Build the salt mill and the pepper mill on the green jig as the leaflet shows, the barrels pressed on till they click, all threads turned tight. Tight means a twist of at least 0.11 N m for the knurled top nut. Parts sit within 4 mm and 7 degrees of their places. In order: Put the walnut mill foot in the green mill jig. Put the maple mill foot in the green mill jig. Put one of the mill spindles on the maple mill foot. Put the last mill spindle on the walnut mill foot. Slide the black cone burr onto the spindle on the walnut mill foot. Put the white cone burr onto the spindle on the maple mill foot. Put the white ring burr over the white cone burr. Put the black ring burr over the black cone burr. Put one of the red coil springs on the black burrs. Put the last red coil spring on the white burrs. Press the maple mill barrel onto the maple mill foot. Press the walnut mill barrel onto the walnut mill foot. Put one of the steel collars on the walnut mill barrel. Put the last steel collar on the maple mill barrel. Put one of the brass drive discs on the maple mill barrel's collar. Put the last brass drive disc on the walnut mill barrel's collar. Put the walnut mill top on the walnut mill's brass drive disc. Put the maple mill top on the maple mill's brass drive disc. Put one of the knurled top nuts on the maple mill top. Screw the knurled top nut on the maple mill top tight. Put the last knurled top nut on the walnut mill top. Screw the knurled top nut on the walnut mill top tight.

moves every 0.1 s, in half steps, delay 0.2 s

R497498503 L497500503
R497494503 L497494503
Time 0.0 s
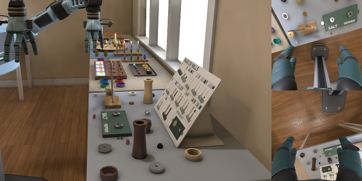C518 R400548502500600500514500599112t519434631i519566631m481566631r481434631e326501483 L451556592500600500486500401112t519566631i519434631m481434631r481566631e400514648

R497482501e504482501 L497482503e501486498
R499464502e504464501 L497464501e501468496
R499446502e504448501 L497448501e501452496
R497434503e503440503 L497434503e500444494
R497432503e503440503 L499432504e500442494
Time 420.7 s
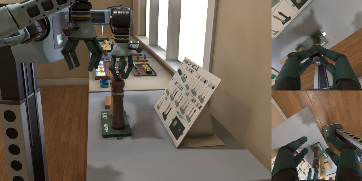C518 R461549467500600500405500532048t518468631i519532631m481532631r481468631e397524437 L487573525500600500445500416000t519508626i519497624m481484630r481516630e481521602

L494498500500534500500t500510503i500487505m500503499r500498499
L494498500500530500500m500503499
L494498500500530500500t500496498i500506498m500516494r500483494
L494500500500530500500t500483492i500523487m500529485r500470485
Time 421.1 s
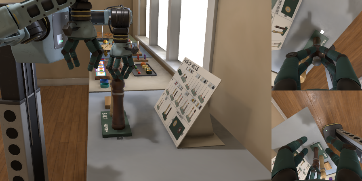C518 R460549468500600500405500532048t518468631i519532631m481532631r481468631e397524437 L486573524500600500425500433010t519515629i519489628m481483631r481518630e481521601

L494500500500530500500t500479490i500529483m500535480r500465480
L494498500500530500500t500486493i500520487
L494498500500530500500t500493497i500510494m500527486r500473486
L494498500500530500500t500500501i500501499m500518492r500482492
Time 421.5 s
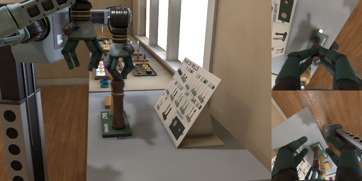C518 R460549468500600500405500532048t518468631i519532631m481532631r481468631e397524437 L486573524500600500415500447000t519508626i519498624m481484630r481516630e481521600

L494498500500530500500t500506503i500492504m500508497r500491497
L494498500500528500500t500509504i500487505m500502499r500497499
L494498500498528499500m500503499r500497499
L493498502498530499500t500496498i500505498m500517494r500484494
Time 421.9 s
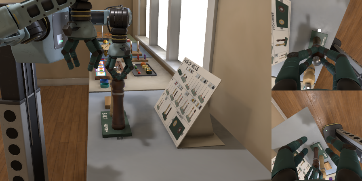C518 R460549467500600500405500532048t518468631i519532631m481532631r481468631e397524437 L485573523500600500407500462001t519511628i519494626m481483631r481517630e481521600

L493500502500530500500t500483492i500523488m500530485r500471485
L493498502500530500500t500479489i500529482m500535479r500465479
L493498502500530500500t500486493i500520487m500534480r500466480
L493498502500530500500t500493497i500510494m500527486r500473486
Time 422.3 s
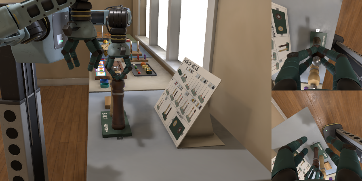C518 R461549468500600500405500532048t518468631i519532631m481532631r481468631e397524437 L484573523500600500402500478000t519508626i519497625m481484630r481517630e481521600

L493498502500530500500t500499500i500502499m500518492r500482492
L493498502500530500500t500506502i500492503m500508497r500491497
L493498502500530500500t500510503i500487505m500502499r500497499
L494498504500530500500t500508503
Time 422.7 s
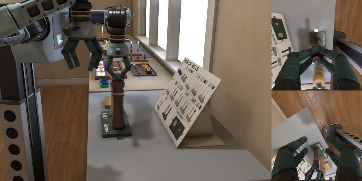C518 R461549468500600500405500532048t518468631i519532631m481532631r481468631e397524437 L483573523500600500400500495000t519509627i519496625m481483630r481517630e481521600

L494498504500530500500t500496499i500506498m500516494r500484494
L494498504500528500500t500483492i500523487m500530485r500471485
L492498504500528500500t500479489i500529482m500535480r500465480
L492498504500530500500t500486493i500520487
